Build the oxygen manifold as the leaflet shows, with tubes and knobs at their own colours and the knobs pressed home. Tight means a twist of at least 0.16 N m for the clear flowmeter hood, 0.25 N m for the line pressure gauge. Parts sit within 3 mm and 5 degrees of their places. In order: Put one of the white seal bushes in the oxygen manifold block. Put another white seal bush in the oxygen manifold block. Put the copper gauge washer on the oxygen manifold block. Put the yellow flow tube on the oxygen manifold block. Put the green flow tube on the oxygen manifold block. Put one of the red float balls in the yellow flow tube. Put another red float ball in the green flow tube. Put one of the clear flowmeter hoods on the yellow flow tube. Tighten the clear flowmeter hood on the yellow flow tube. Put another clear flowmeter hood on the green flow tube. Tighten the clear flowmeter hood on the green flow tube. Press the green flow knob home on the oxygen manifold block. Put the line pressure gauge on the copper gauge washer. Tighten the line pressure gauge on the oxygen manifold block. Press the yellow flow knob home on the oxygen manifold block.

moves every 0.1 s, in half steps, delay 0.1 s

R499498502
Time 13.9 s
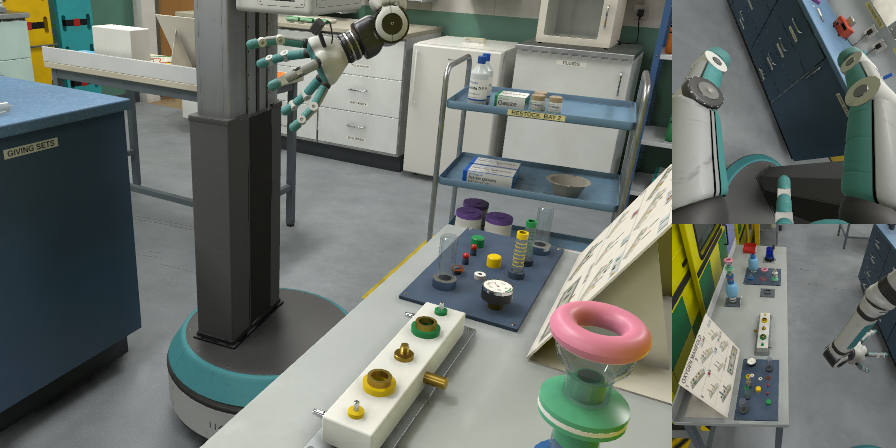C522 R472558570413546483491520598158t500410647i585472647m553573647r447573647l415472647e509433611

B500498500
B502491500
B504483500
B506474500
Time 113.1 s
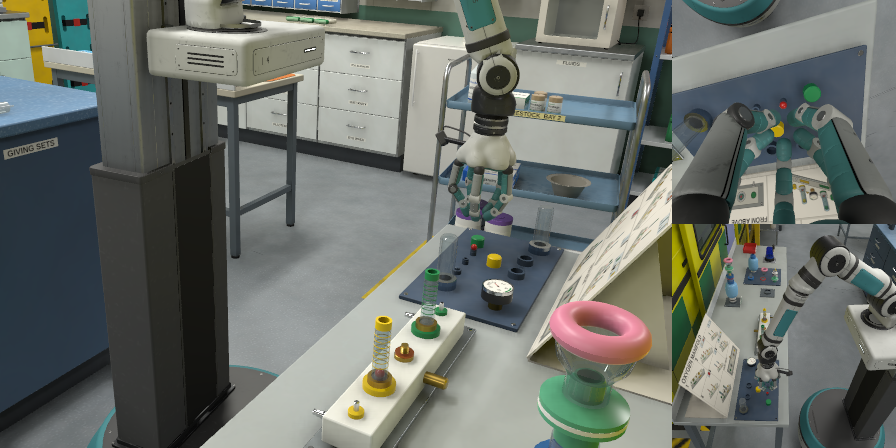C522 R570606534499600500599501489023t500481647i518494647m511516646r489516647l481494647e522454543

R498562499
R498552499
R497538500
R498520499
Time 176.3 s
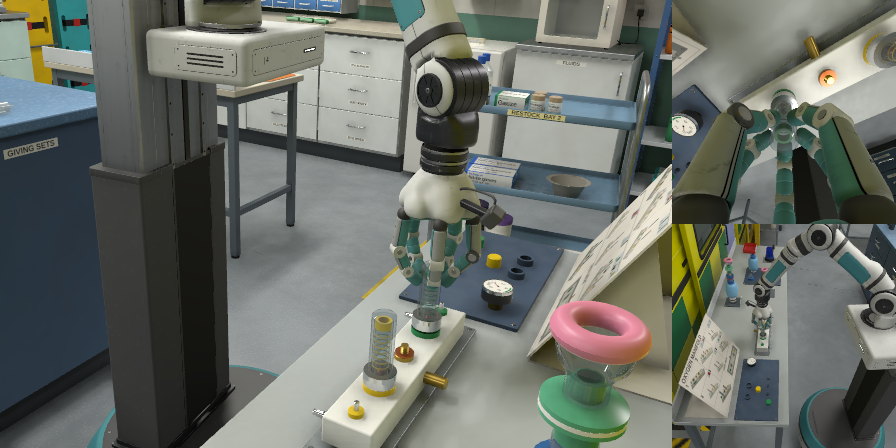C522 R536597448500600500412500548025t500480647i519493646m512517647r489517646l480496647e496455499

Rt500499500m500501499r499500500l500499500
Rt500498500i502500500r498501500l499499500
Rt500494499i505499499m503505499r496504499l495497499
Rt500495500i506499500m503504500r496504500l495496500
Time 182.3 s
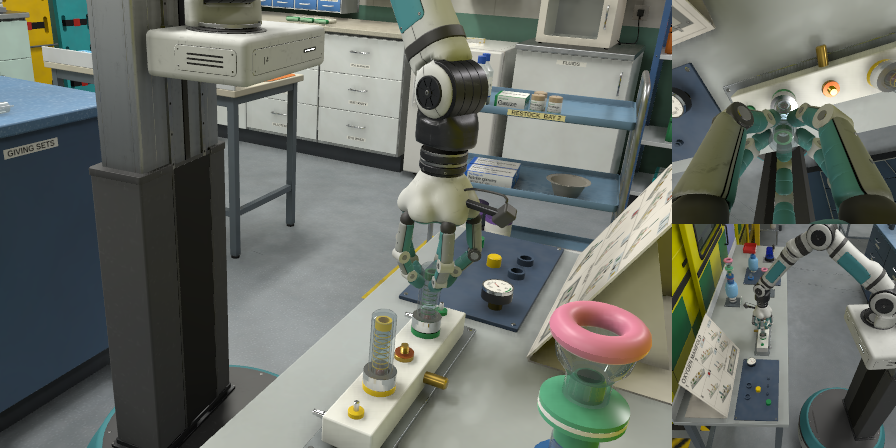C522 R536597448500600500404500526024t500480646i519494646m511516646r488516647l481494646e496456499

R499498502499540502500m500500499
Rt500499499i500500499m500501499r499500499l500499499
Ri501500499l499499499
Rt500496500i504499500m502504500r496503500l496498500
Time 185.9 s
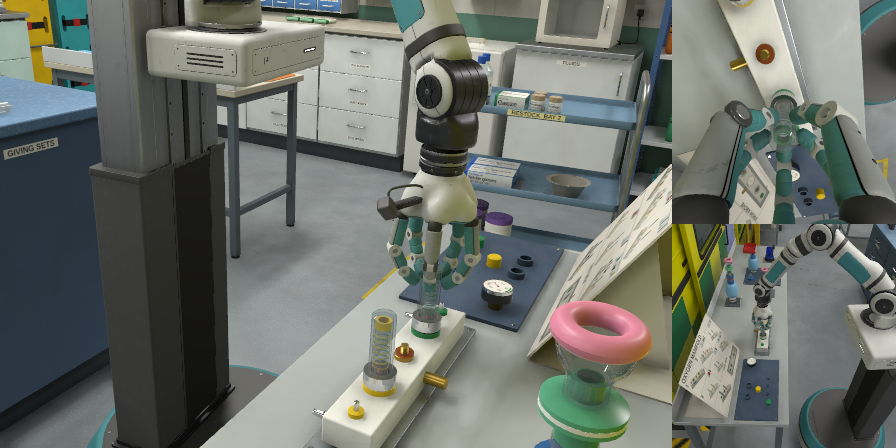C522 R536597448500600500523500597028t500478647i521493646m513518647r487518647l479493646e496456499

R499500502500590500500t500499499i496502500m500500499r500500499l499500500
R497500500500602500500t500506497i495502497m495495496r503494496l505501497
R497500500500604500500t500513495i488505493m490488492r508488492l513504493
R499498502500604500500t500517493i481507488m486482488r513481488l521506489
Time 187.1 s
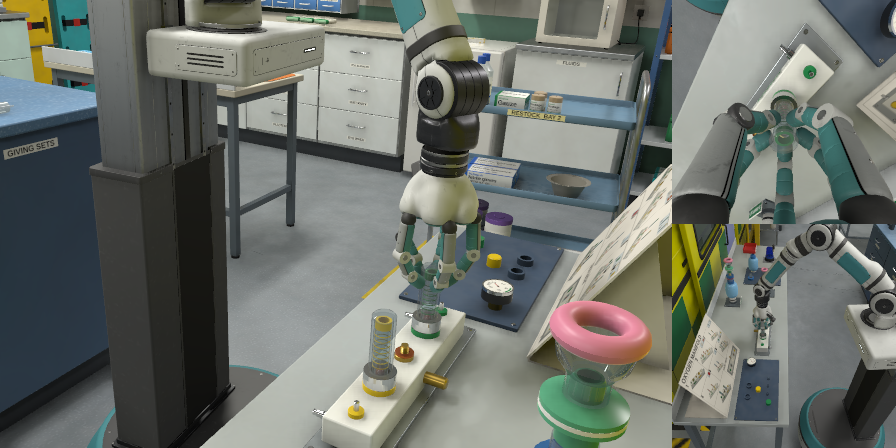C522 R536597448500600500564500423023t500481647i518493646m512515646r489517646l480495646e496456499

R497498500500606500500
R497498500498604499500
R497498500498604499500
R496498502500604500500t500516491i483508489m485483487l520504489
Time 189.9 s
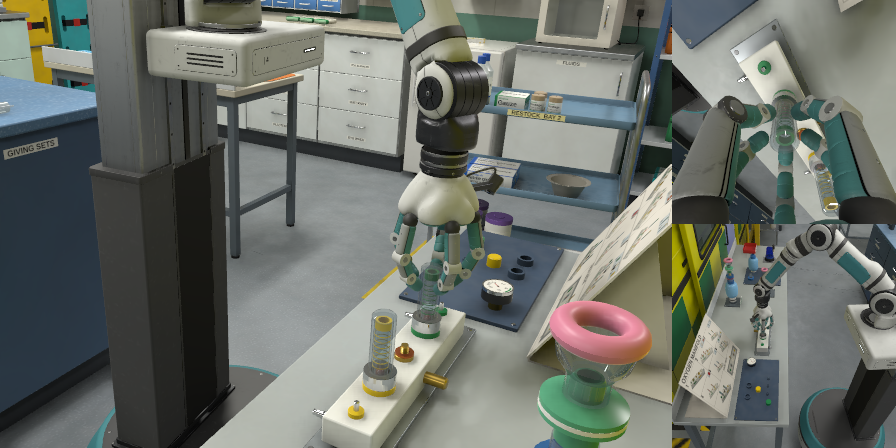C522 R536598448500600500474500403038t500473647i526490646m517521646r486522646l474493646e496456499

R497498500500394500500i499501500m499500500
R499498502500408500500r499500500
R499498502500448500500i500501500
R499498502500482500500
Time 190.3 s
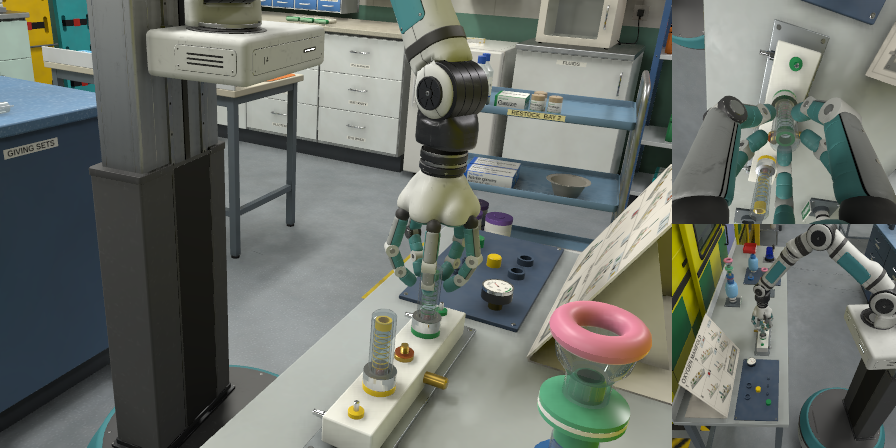C522 R536598448500600500542500409039t500473647i525491646m516522647r484522646l474492646e496456499

hold
hold
R499474502
R501450506498500499500
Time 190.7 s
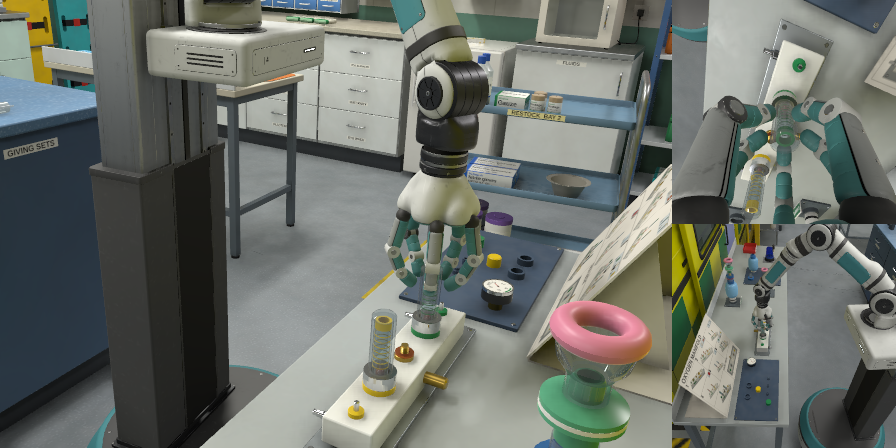C522 R536597448500600500545500411039t500473647i526492646m516522647r484522647l474492646e496456499

R510444531493492493500
R521456561485484487500
R531476585480480483500
R534494597478480479500
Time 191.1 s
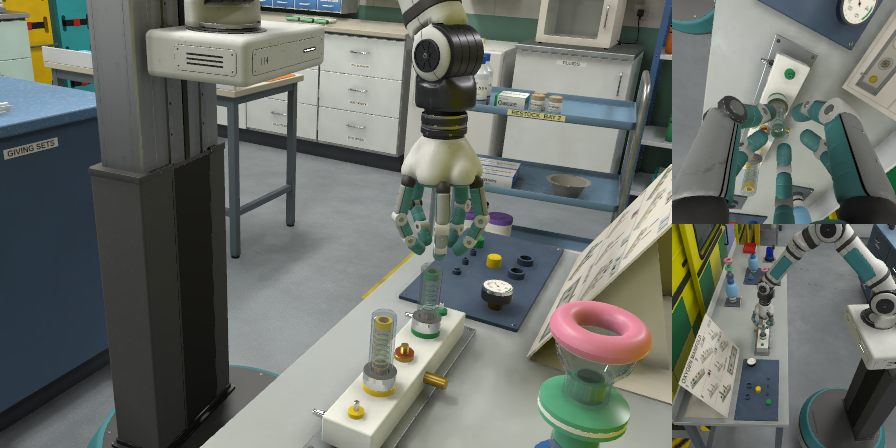C522 R540587456507599492552490415039t500473647i526492646m516522647r484522647l474492646e494446507

R535504603477480477500
R535508603478480475500
R535512603480480473500
R535514603482480473500
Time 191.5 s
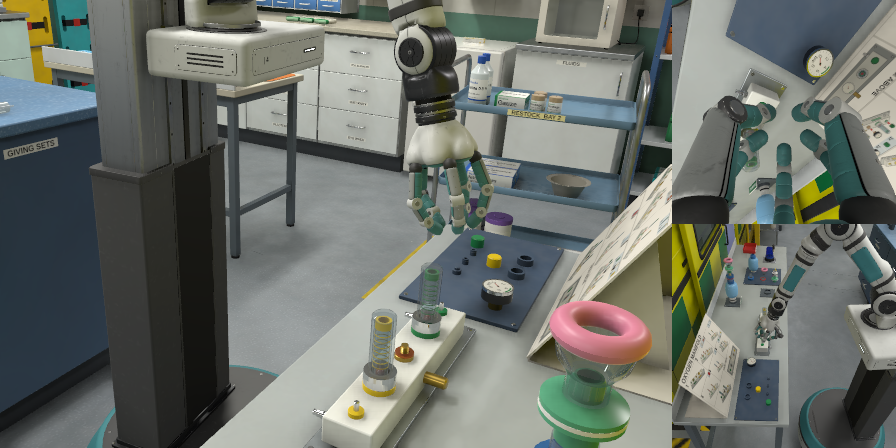C522 R548588478526594479560467427039t500473647i526492646m516522647r484522647l474492646e495439519

R539516605484480474500
R538516602489478478500
R538516600501478496500
R539518598511478515500
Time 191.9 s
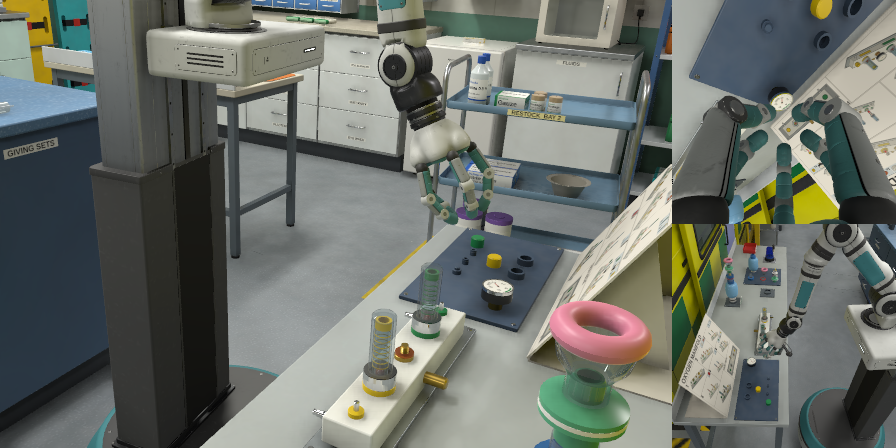C522 R556592500544586475564451441039t500473647i526492646m516522646r484522647l474492646e503439528

R543518596516478526500
R543520596517478529500
R542520598515480530500
R540522596511480532500
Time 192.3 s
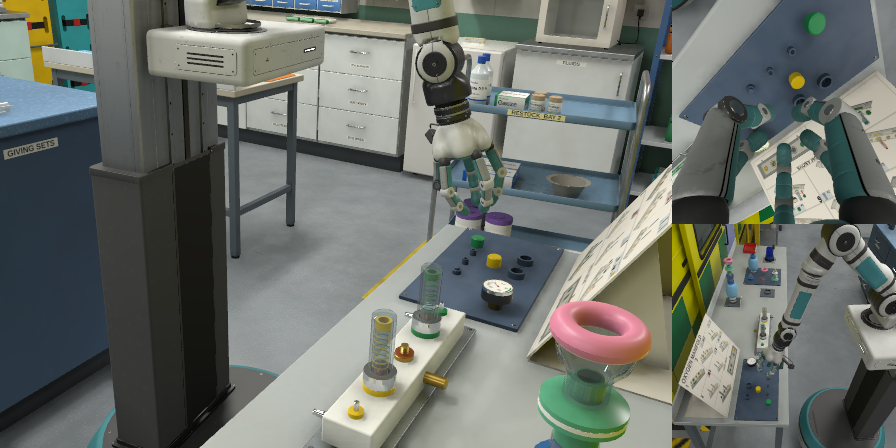C522 R565596521529595491580470448039t500473647i526492646m516522646r484522647l474492646e510442537

R539524594509480533500
R535526586507480532500
R526524564506480526500
R516522543505480518500
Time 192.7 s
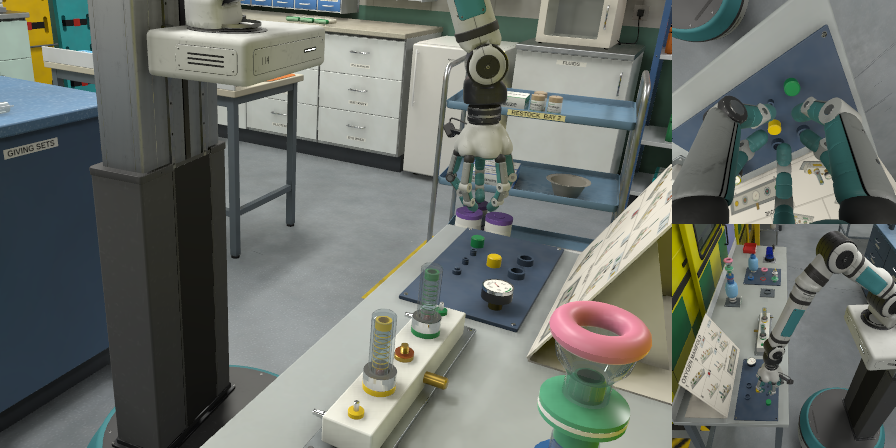C522 R573602541506600498591494460039t500473647i526492646m516522646r484522647l474492646e519449547

R508512520503488510500
hold
R498498499
hold
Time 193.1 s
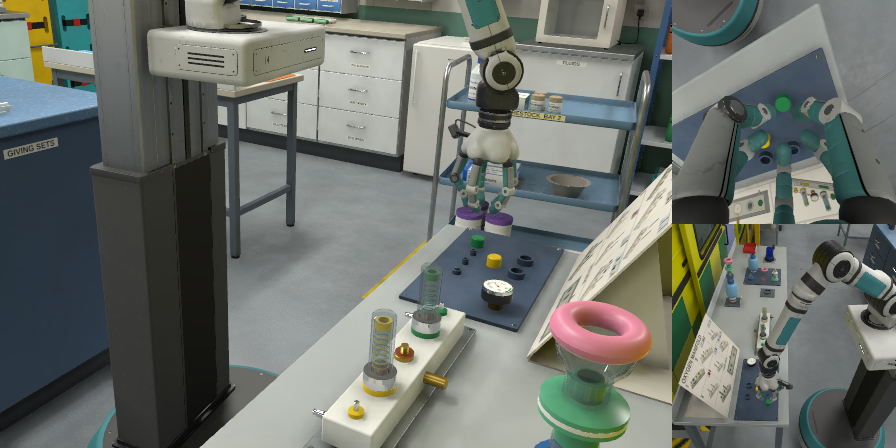C522 R574605545500600500594500467039t500473647i526492646m516522646r484522647l474492646e523454550

hold
hold
R497498498
R496498495
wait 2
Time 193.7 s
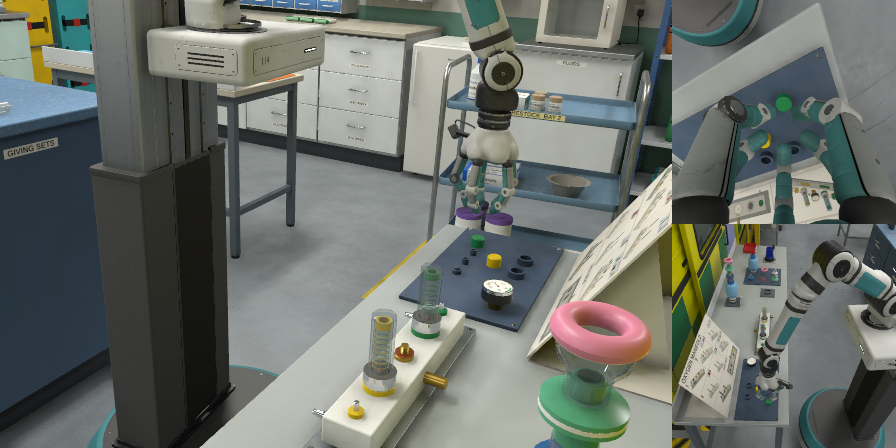C522 R574605545500600500594500467039t500473647i526492646m516522646r484522647l474492646e523454550

hold
R497522500
R497546500
R498564499
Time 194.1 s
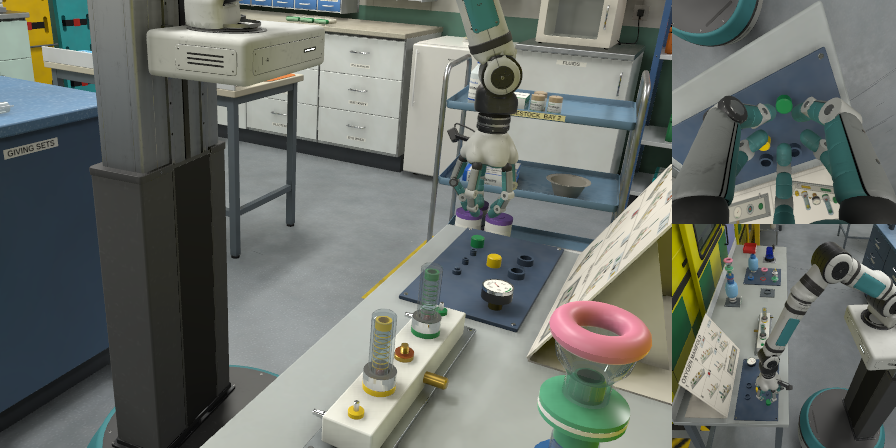C522 R574608545500600500594500467039t500473647i526492646m516522646r484522647l474492646e524455550

R498566499
R496556499
R496540499
R498520499
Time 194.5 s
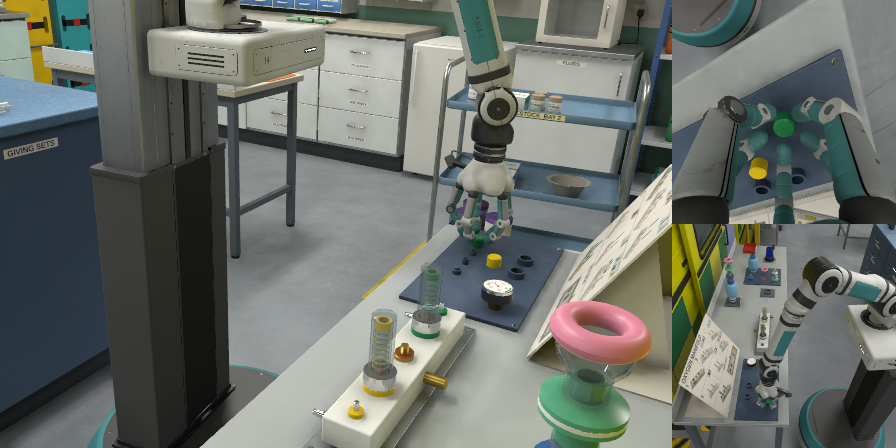C522 R574621545500600500594500467039t500473647i526492646m516522646r484522647l474492646e530466549

R498506499
hold
Rt500502500i499500500m499499500r501499500l501500500
Rt500505500i496501500m497496500r503496500l505501500
Rt500505500
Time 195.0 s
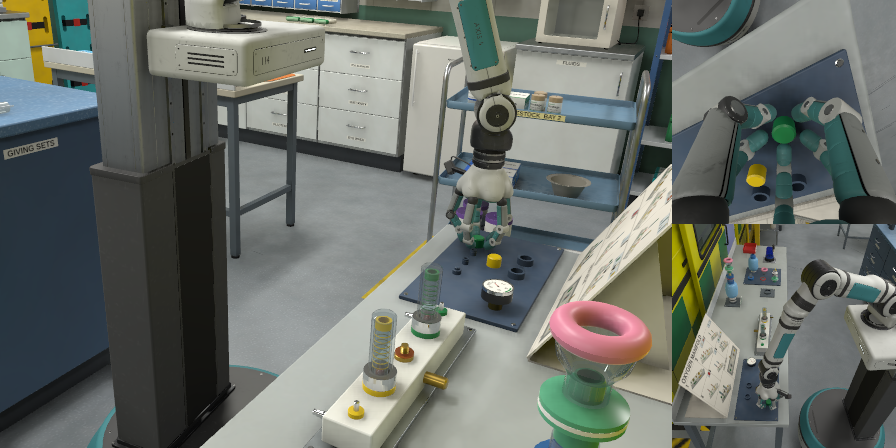C522 R574623545500600500594500467037t500474647i525492646m516521647r484522647l475492646e531468549

Rt500505500i495501500m497496500r503496500l505502500
Rt500505500i495502500m497496500r503496500l505502500
Rt500505500i495502500m497496500r503496500l505502500
Rt500505500i495502500m497496500r503496500l505502500
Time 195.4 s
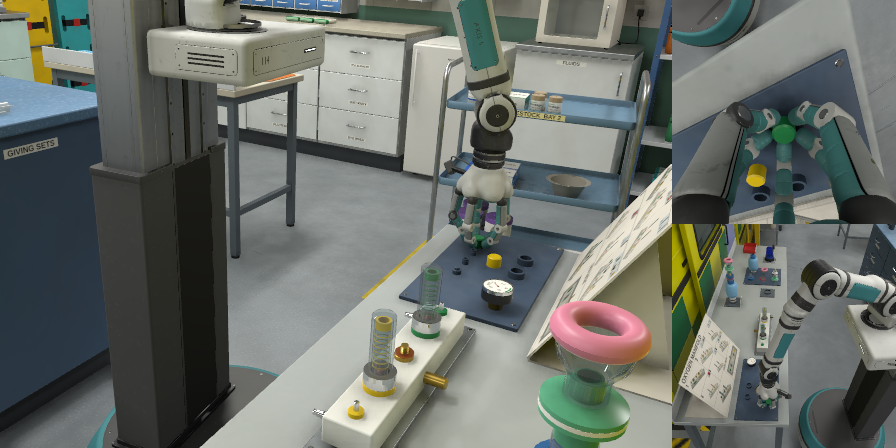C522 R574623545500600500594500467025t500480647i520494647m512517647r488517647l481494647e531468549

Rt500500499i495502500m499500500r500499500l501500500
Rt500513493i483505490m489485490r511485490l517505490
Rt500525484i469510475m480472475r520472475l532510475
Rt500532476i460513461m475464461r526464461l541514461
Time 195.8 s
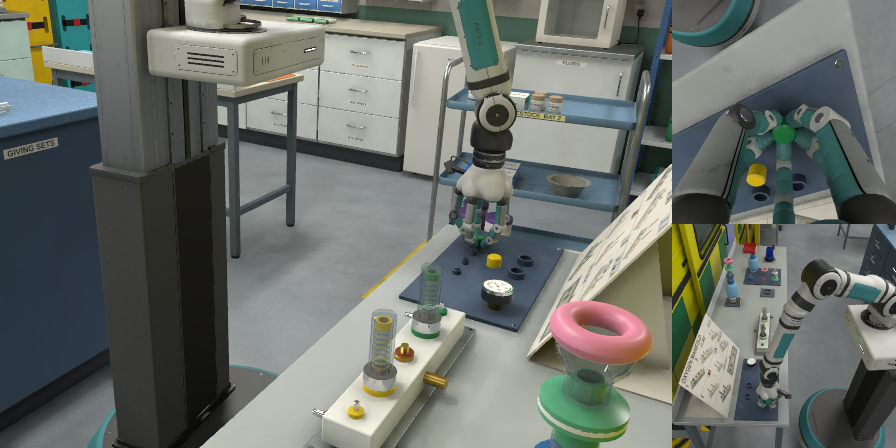C522 R574623545500600500594500467021t500483646i517495647m511515647r489515647l483494647e531468549

Ri461513463
Ri462513465m476465463l539514463
Rt500529478l539515464
hold
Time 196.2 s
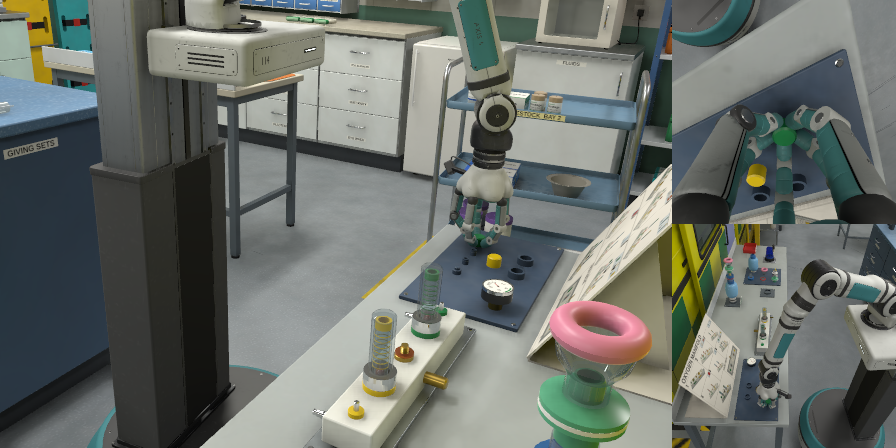C522 R574623545500600500594500467019t500484645i515495645m510515646r490515646l484494645e531468549

R497494498500500497500
R492480490500504490500
R486464478498508482500
R478456455495512472500
R470456435494512467500
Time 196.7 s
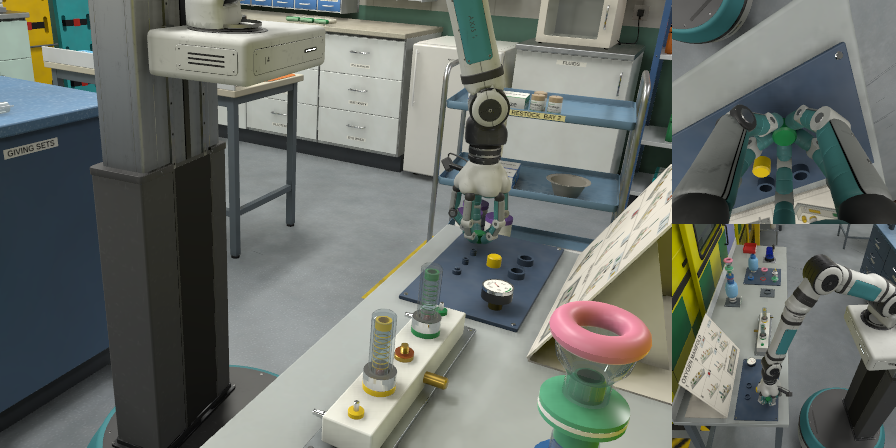C522 R573620543507600499593493464019t500485645i515495645m510515646r490515646l484494645e528463548

R465458421491512467500
R463462413489512468500
R462464408486512468500m477464462l538516464
R459466408485512470500
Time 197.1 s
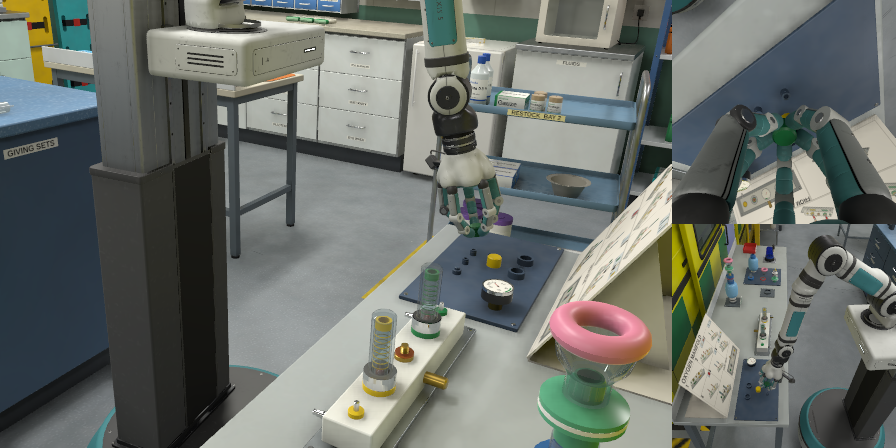C522 R568611527531595492585469457019t500485645i515495645m510515646r490515646l484494645e520453539

R460468411483512471500
R463470410484514477500
R464470409493514500500
R467470408504512522500t500528479i463514465r523463461l538514465
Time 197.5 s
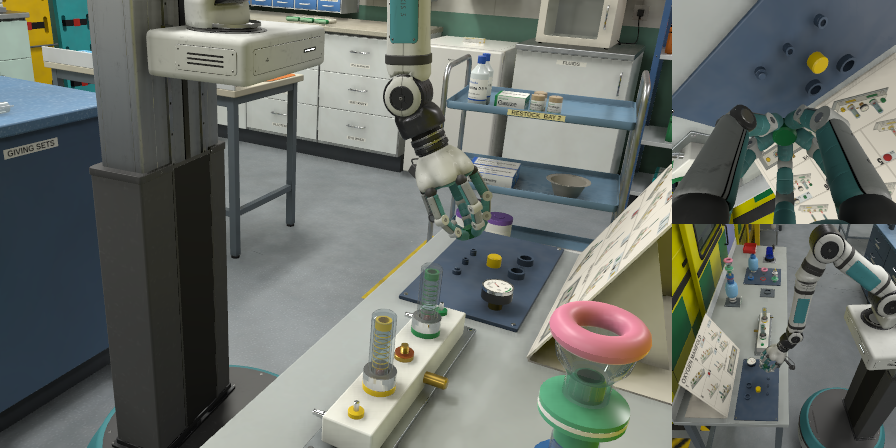C522 R559603504548585477571447453019t500485645i515494645m511514646r491516646l484496645e511449526

R467468408513512531500
R468470407514514532500
R466470405517514531500
R468470407520512531500i463516465m475466462l539513465
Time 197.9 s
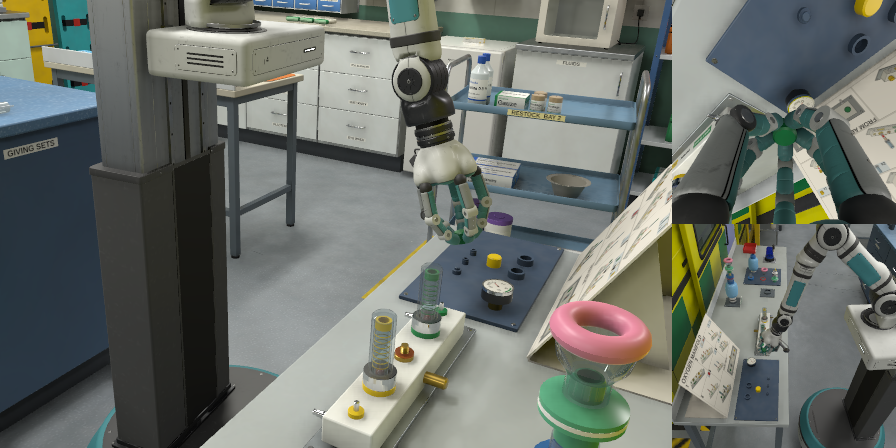C522 R553598487529594480575465444019t500484645i515494645m511514646r491516646l484496645e504444520

R465474407522512528500
R470476418520512527500
R476480437517512521500
R482486456514510515500m476464462l538515465
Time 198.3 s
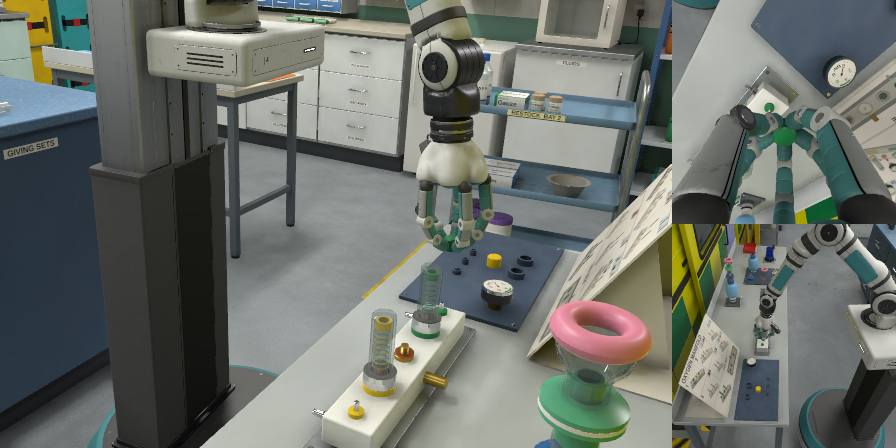C522 R545592466505600495574493433019t500484645i516495645m510515646r490515646l484495645e498447510

R490492476509506509500
hold
hold
hold
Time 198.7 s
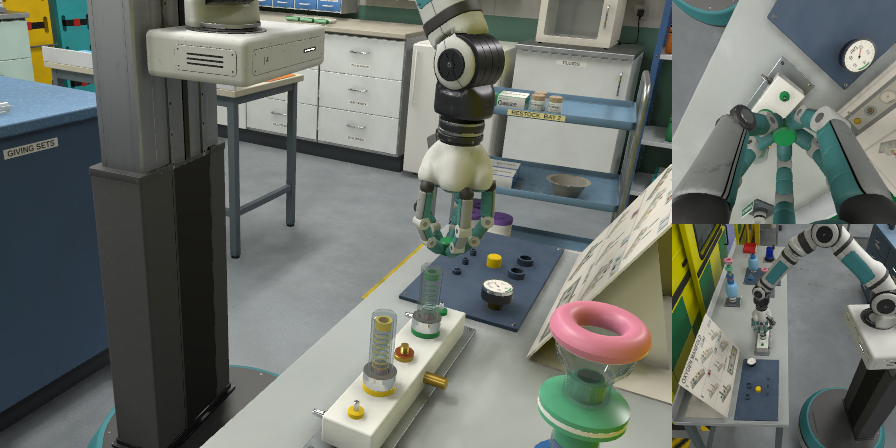C522 R543591461500600501572500430019t500484645i516495645m510515646r490515646l484495645e498449508

hold
hold
R500500503
hold
hold
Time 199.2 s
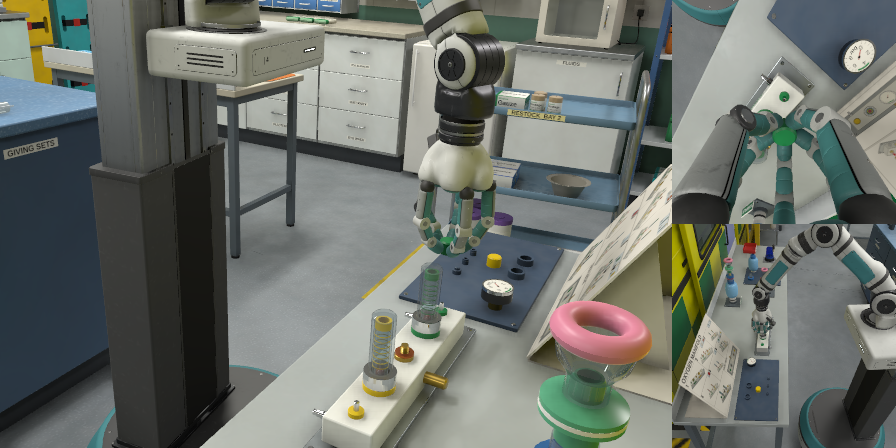C522 R543591462500600500572500430019t500484645i516495645m510515646r490515646l484495645e498449508

Ri463515465r523463460l538516465
hold
R497502500
R497520500
R497542500
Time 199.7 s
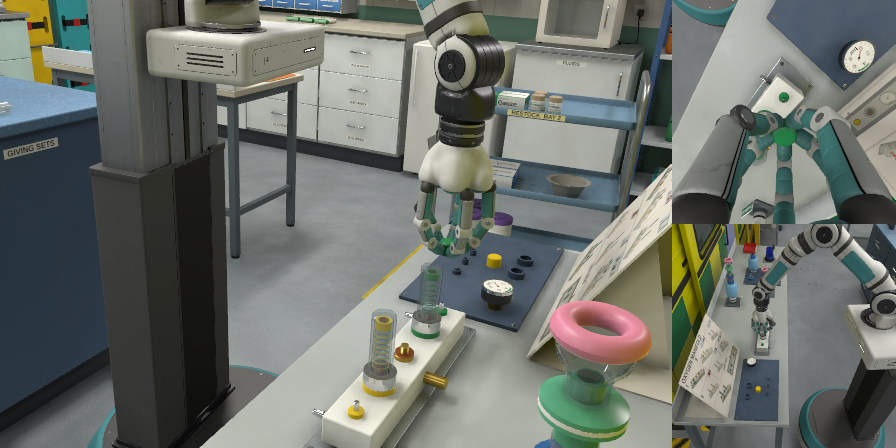C522 R544592462500600500572500430019t500485645i516495645m510515646r490515646l484495645e499449508

R497560500
R497568500
R497562500
R497548500
